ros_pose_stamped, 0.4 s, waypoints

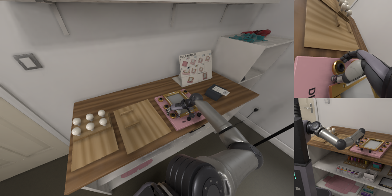R 319 -470 39, -2 1 -100, 89 47 -1, 53, tips 12 6 105, 20 72 106, 5 72 105, -8 33 54. Base. Head -40 43. Camera 113 -56 600, 56 -47 -68, -64 -76 0
pose: {position: {x: 0.3192, y: -0.4702, z: 0.0387}, orientation: {x: -0.517, y: -0.856, z: -0.001, w: 0.011}}
gripper: {position: 0.0531}
thumb: {thumb_x: 0.0125, thumb_y: 0.0062, thumb_z: 0.1047}
index: {index_x: 0.0199, index_y: 0.0718, index_z: 0.1056}
middle: {middle_x: 0.0051, middle_y: 0.0720, middle_z: 0.1051}
ring: {ring_x: -0.0080, ring_y: 0.0335, ring_z: 0.0544}
base: {forward: 0.0000, left: 0.0000, turn_left: 0.000}
head: {pan: -0.700, tilt: 0.749}

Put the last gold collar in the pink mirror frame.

pose: {position: {x: 0.3257, y: -0.4601, z: 0.0715}, orientation: {x: -0.514, y: -0.858, z: -0.002, w: 0.011}}
gripper: {position: 0.0583}
thumb: {thumb_x: 0.0125, thumb_y: 0.0042, thumb_z: 0.1047}
index: {index_x: 0.0199, index_y: 0.0737, index_z: 0.1056}
middle: {middle_x: 0.0052, middle_y: 0.0748, middle_z: 0.1051}
ring: {ring_x: -0.0081, ring_y: 0.0335, ring_z: 0.0553}
